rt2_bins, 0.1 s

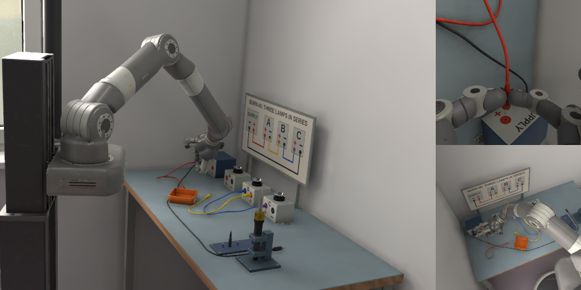R 446 602 877, -22 66 -72, -14 71 69, 1, tips 0 -15 158, 30 99 175, 0 9 161, -30 96 175. Camera 204 -1486 1487, 15 96 -24, 99 -14 7

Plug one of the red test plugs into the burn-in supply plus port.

0 134 136 120 130 126 131 255 128 128 128 128 128 128 128 128 128 128 128 128
